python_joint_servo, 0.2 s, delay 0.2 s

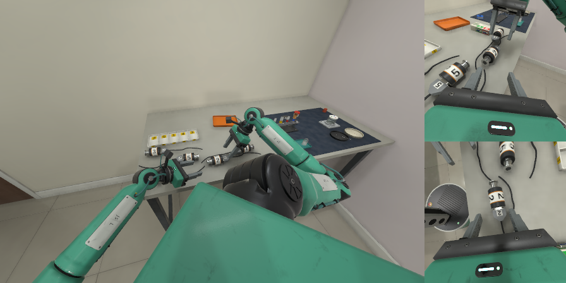R joints -49 36 72 124 -88 97 -53, 237 -569 885, 38 32 -87, 65 -76 0, 63. L joints 58 -14 -84 79 -84 41 -49, 331 -407 877, -41 -81 -41, -88 48 -7, 59. Torso joints 573. Camera 89 -80 1373, 33 -69 -65, -90 -43 0
right.servo_j([-0.851, 0.636, 1.252, 2.162, -1.536, 1.695, -0.921])
right.gripper.move(0.063)
left.servo_j([1.011, -0.247, -1.466, 1.381, -1.460, 0.711, -0.849])
left.gripper.move(0.059)
torso.move(0.573)

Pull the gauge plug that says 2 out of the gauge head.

right.servo_j([-0.838, 0.624, 1.149, 2.113, -1.598, 1.645, -1.006])
right.gripper.move(0.052)
